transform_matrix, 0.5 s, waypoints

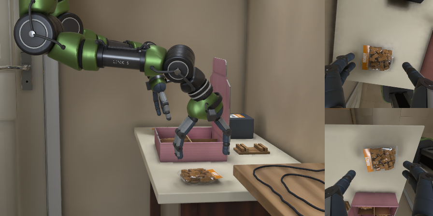R 447 -341 79, 2 12 -99, -99 14 0, 107, tips 0 -63 145, 12 62 147, -12 61 147. L 569 250 79, 24 -4 -97, -16 -99 0, 108, tips 0 63 145, 12 -62 147, -12 -61 147. Base. Camera -86 -1463 366, 35 93 -14, 94 -35 1
right matrix: -0.135 -0.991 0.018 0.447 -0.983 0.137 0.122 -0.341 -0.124 -0.001 -0.992 0.079; gripper: 0.107; thumb: 0.000 -0.063 0.145; index: 0.012 0.062 0.147; middle: -0.012 0.061 0.147
left matrix: 0.958 -0.158 0.238 0.569 -0.154 -0.987 -0.035 0.250 0.241 -0.003 -0.971 0.079; gripper: 0.108; thumb: 0.000 0.063 0.145; index: 0.012 -0.062 0.147; middle: -0.012 -0.061 0.147
base: 0.000 0.000 0.000

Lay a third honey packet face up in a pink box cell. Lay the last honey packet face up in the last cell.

right matrix: -0.126 -0.992 0.016 0.443 -0.984 0.127 0.122 -0.340 -0.123 -0.001 -0.992 0.057; middle: -0.012 0.062 0.147
left matrix: 0.963 -0.132 0.236 0.569 -0.127 -0.991 -0.037 0.254 0.238 0.006 -0.971 0.057; middle: -0.012 -0.062 0.147
